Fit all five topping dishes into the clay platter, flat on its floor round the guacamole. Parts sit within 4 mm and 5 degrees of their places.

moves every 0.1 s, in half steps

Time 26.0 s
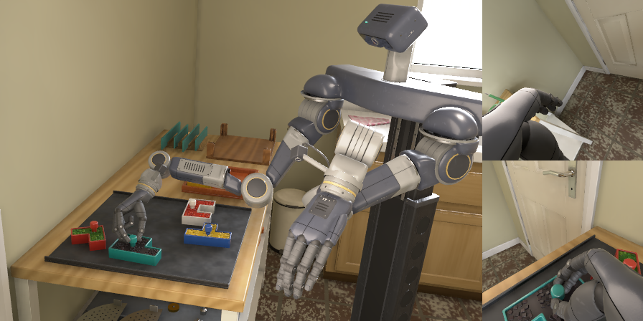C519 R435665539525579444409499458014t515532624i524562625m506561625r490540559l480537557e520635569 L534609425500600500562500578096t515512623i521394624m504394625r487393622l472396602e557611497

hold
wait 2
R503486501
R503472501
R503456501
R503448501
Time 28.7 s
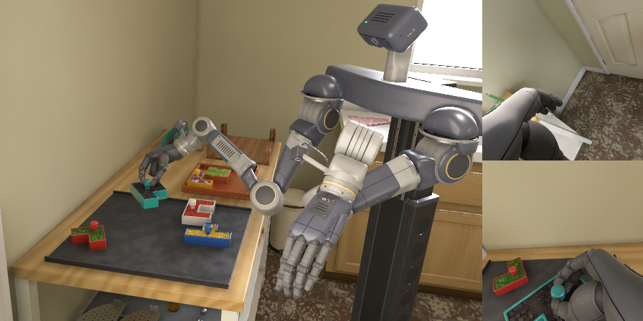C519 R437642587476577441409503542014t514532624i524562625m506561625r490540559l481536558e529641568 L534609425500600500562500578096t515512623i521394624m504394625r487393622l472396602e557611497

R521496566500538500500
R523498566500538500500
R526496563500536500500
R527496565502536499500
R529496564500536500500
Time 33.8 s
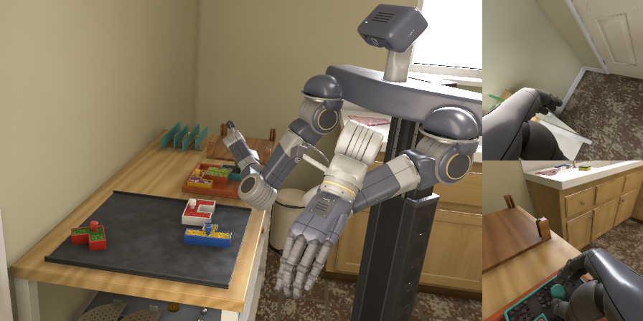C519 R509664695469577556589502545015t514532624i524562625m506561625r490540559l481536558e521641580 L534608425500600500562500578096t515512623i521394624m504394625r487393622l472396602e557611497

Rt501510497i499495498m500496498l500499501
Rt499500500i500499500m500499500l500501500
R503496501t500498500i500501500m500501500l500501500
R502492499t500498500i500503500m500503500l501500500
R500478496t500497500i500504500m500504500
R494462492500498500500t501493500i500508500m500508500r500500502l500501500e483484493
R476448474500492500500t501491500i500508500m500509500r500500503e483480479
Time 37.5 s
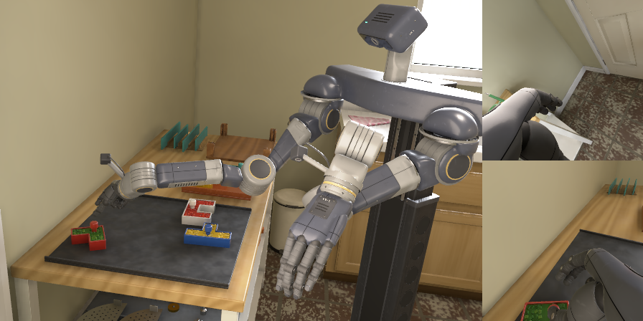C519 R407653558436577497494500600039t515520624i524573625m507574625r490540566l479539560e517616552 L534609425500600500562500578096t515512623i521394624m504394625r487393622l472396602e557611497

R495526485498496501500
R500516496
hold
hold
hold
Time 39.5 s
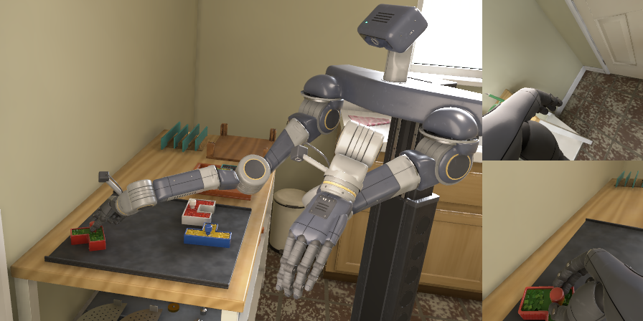C519 R405665555435576494491500600018t515526624i524558625m507558625r490540566l479539560e515618556 L534609425500600500562500578096t515512623i521394624m504394625r487393622l472396602e557611497

Rt501515496i499492497m499496497l501500497
Rt501515496i499493498m499495497
Rt501517495i499492497m500493496r500500497l501501497
Rt502519495i498490497m500492496
Rr499500497l500500498
Rr499500497l500500498
R504496503i498490496l500500498
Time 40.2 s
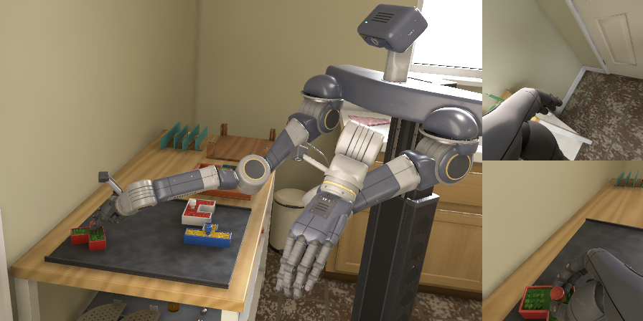C519 R405665555435576494491500600015t515528624i524558625m506558624r490540560l479540555e515618556 L534609425500600500562500578096t515512623i521394624m504394625r487393622l472396602e557611497

Rr500501497l500501498
hold
hold
Rl501499503
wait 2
Rl502499502
Rl502499502
Rl502498502
hold
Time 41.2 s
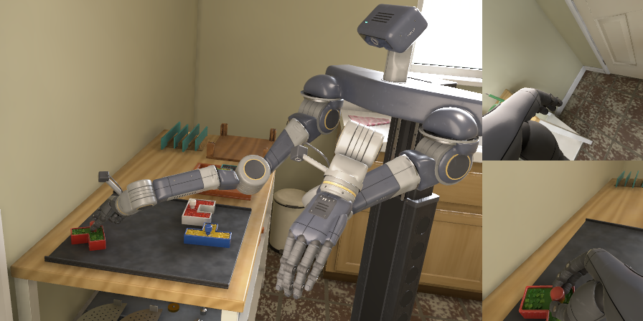C519 R405665555435576494491500600015t515528624i524558625m506558624r490541557l480538556e515618556 L534609425500600500562500578096t515512623i521394624m504394625r487393622l472396602e557611497

hold
hold
R504486503
R504472503e502488490
R505456502e504486485
R504448500e502484486
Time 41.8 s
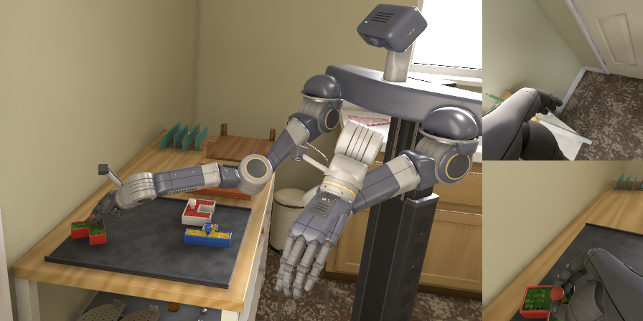C519 R405658555436576494491500600015t515528624i524557625m506558624r490541557l480537557e516617554 L534609425500600500562500578096t515512623i521394624m504394625r487393622l472396602e557611497

R504464500
R504486503
hold
hold
hold
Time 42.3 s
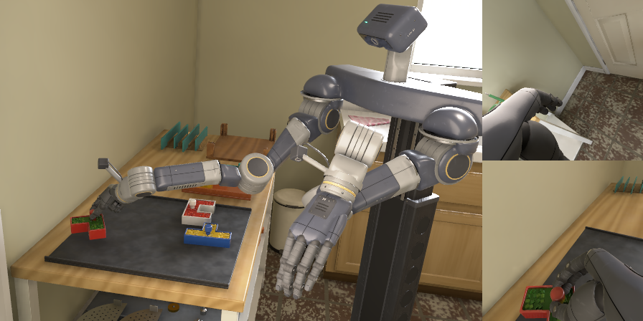C519 R405655556436576494491500600015t515528624i524557625m506558624r490541557l480537557e517616552 L534609425500600500562500578096t515512623i521394624m504394625r487393622l472396602e557611497

hold
R507478505496500502500
R509458514495498503500
R518450533492494502500
R528450558492488502500
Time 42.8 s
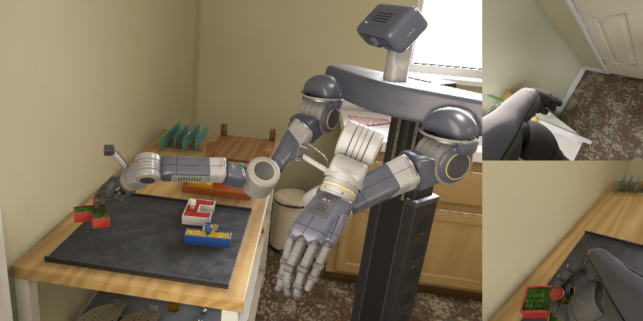C519 R406649559435575490489504599015t515528624i524557625m506558624r490541557l480537557e521617549 L534609425500600500562500578096t515512623i521394624m504394625r487393622l472396602e557611497

R537460580495484503500e542522482
R543472593498482501500e538520486
R544482599501482502500e527520496
R544488599501482502500
R545494598502482499500
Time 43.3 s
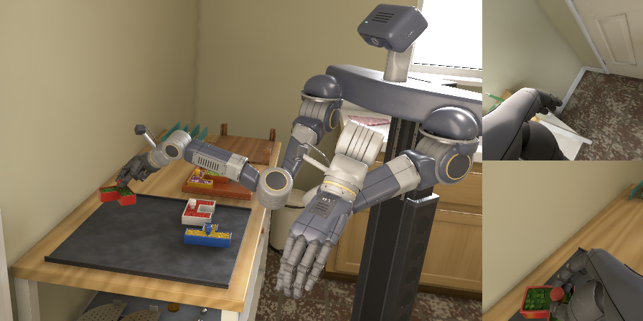C519 R417642583437574477472506596015t514528624i524557625m506558624r490541557l480537557e531623546 L534608425500600500562500578096t515512623i521394624m504394625r487393622l472396602e557611497

R545498598502482499500
R543498597500482500500
R543498597500480500500
R543496597500480500500
R544496594500480500500
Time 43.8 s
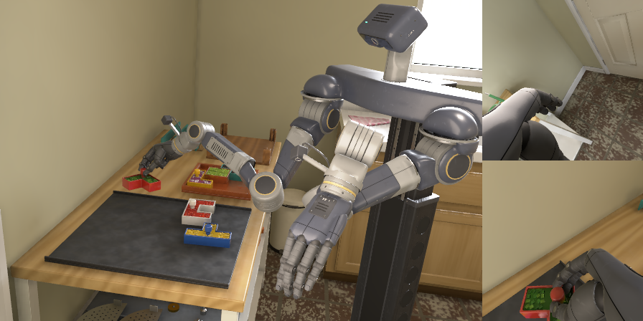C519 R430642612443574465454506588015t514528624i524557625m506558624r490541557l480537557e527630555 L534609425500600500562500578096t515512623i521394624m504394625r487393622l472396602e557611497

R543496593500480500500
R544498594500480500500
R544498594500480500500
R544496594501480502500
R544496594499480503500e450492580
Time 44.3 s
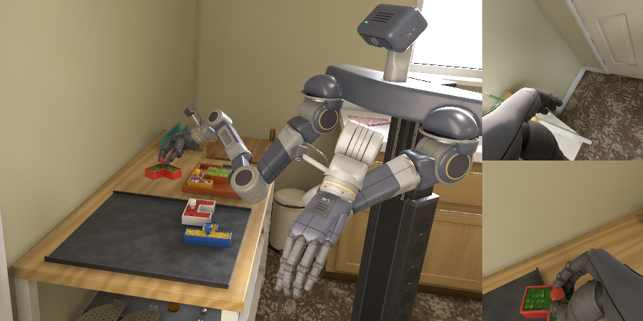C519 R441642636450575456439505579015t514528624i524557625m506558624r490541557l480537557e515634574 L534609425500600500562500578096t515512623i521394624m504394625r487393622l472396602e557611497

R544498594498482501500e451484586
R542498595500482500500e457482594
R544496596500482500500
R544496596500482500500
R544496594500482500500
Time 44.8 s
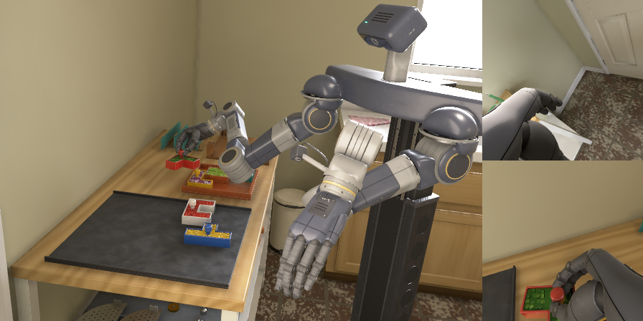C519 R454642665460574447424506565015t514528624i524557625m506558624r490541557l480537557e504629602 L534608425500600500562500578096t515512623i521394624m504394625r487393622l472396602e557611497

R544496594500482500500
R544498596500482500500
R544500596500482500500
R544502594501482502500
R545510592501482502500
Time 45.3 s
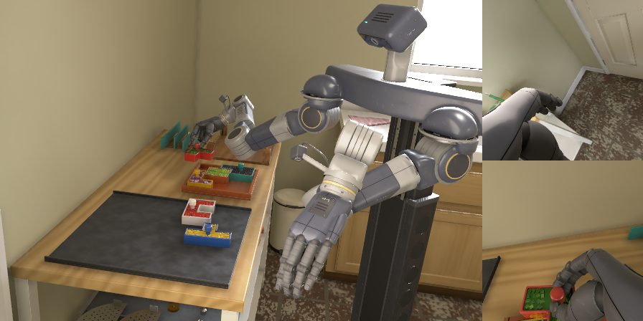C519 R465643691470574440413505550015t514528624i524557625m506558624r490541557l480537557e508620633 L534608425500600500562500578096t515512623i521394624m504394625r487393622l472396602e557611497

R542518591500484500500
R535530572500486500500
R526538550500490500500
R515538526500496500500
R507528510
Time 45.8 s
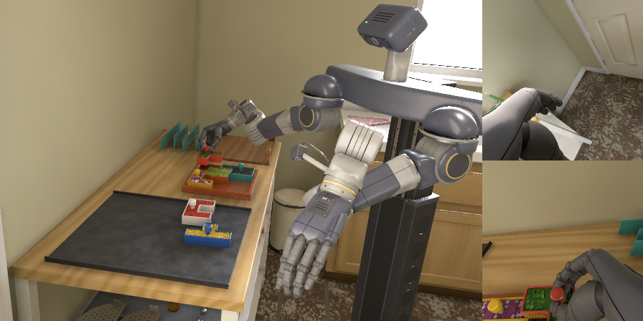C519 R472652706477574437409506541015t514528624i524557625m506558624r490541557l480537557e521613654 L534608425500600500562500578096t515512623i521394624m504394625r487393622l472396602e557611496

R503516501
R502504499
hold
hold
hold
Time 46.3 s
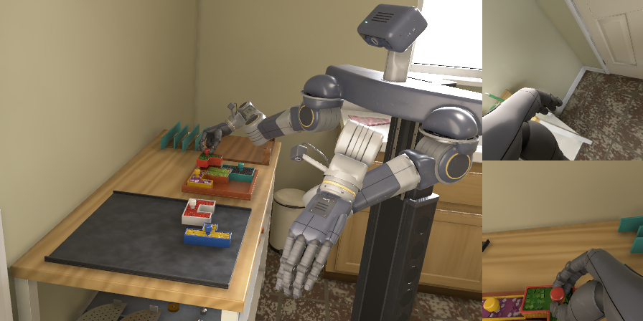C519 R472654706476574437409506541015t514528624i524557625m506558624r490541557l480537557e522614655 L534608425500600500562500578096t515512623i521394624m504394625r487393622l472396602e557611496

R502496499500498500500
R503496496
hold
hold
hold
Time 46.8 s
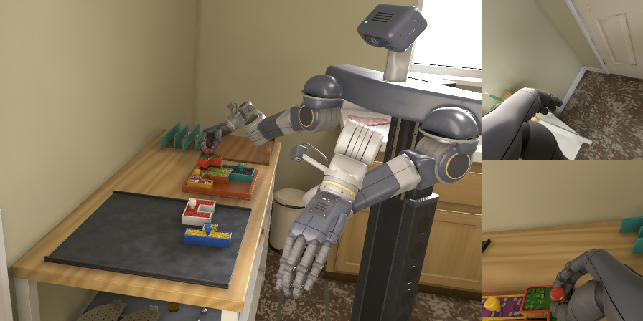C519 R472654706477574437409506540015t514528624i524557625m506558624r490541557l480537557e522614655 L534609425500600500562500578096t515512623i521394624m504394625r487393622l472396602e557611496

R499500498503502501500
R497506499504502500500
R499510498
R502510499
R504512498
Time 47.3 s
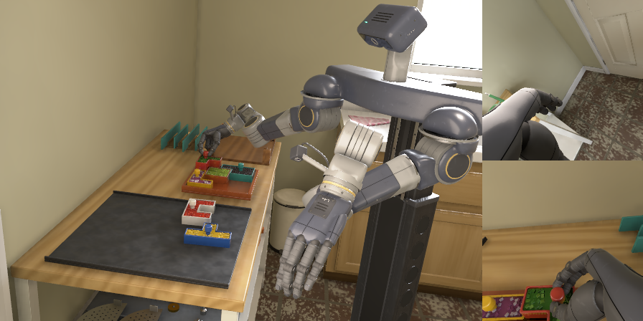C519 R471657706477575439409505541015t514528624i524557625m506558624r490541557l480537557e522615654 L534609425500600500562500578096t515512623i521394624m504394625r487393622l472396602e557611496

R504512498
R504514498
R504518498
R504518498
R504516500
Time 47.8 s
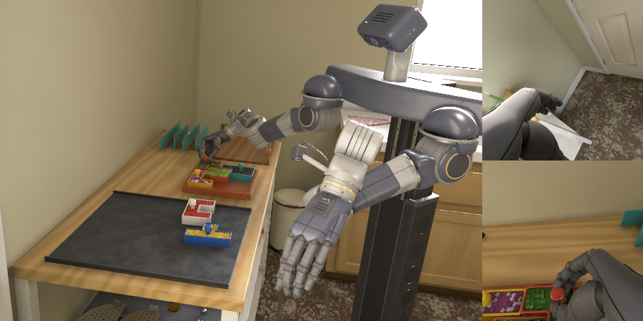C519 R472662705477575439409505541015t514528624i524557625m506558624r490541557l480537557e523617654 L534608425500600500562500578096t515512623i521394624m504394625r487393622l472396602e557611496

R504510500
R504506498
R502500499
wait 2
Rt501510498i499495498m500496498l500499501
Rt500501500i500500501m500499500l500500501
R502496499t500499500i500502500m500502500l500501500
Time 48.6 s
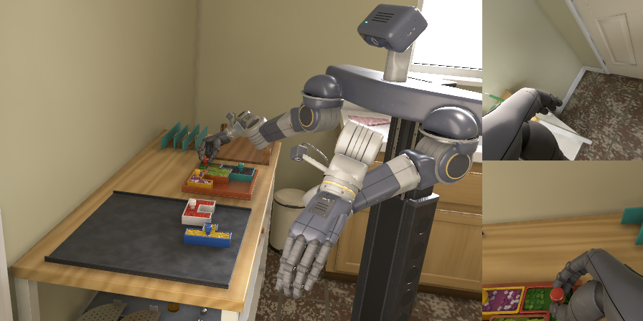C519 R472664705476575439409505541017t514526625i524558626m506559625r490541557l480537558e524617654 L534608425500600500562500578096t515512623i521394624m504394625r487393622l472396602e557611496

R504492498t500498500i500503500m500503500l500501499
R501478497t500497500i500504500m500504500
R496462491503496501500t501493500i500511500m500510500r500500502l501500501
R482448473503490501500t501492500i500513500m500512501l500501501e467486483
R468442453500482500500t501496500r500499506l500501502
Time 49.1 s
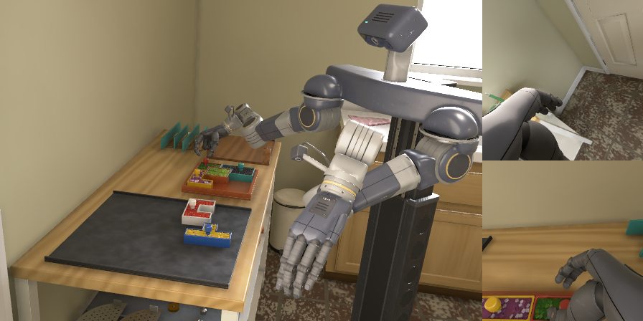C519 R470656703478576439408504538034t515520625i524569625m506569625r490541558l479538558e519615652 L534608425500600500562500578096t515512623i521394624m504394625r487393622l472396602e557611496

R458454432500476500500r500499504l500501501
R454468418503472501500t500501500m500502500
R456482410503468501500r500500502l500501501
R463490405502468499500
R470496401501468502500r500500502
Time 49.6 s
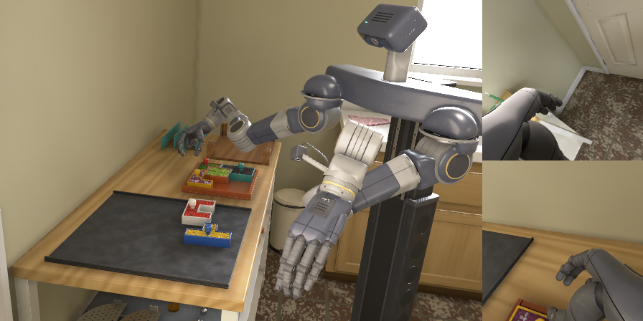C519 R458649680496578437401504512039t515519625i524573625m507574625r490540563l479539560e509616640 L534609425500600500562500578096t515512623i521394624m504394625r487393622l472396602e557611497

R476498400501468502500r500500502
R482498400501468502500r500500502
R490498401501470502500
R497498415501476502500e485514445
R501498433500482500500
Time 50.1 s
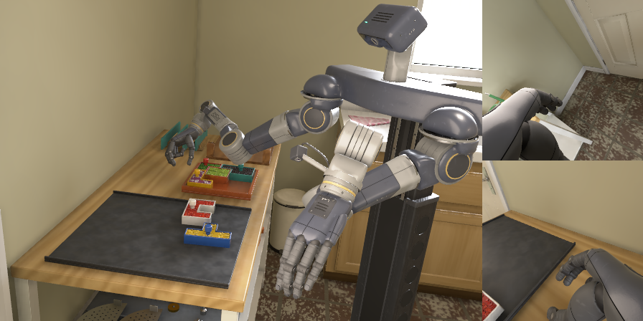C519 R453649652513579440402502482039t515519625i524573625m507574625r490540566l479539560e503621623 L534609425500600500562500578096t515512623i521394624m504394625r487393622l472396602e557611497

R503496443500484500500e507524472
R505498446501484502500e539556497
R508498443501484502500e554564510
R511500439498484501500e546550507
R509498436498484501500e537538502
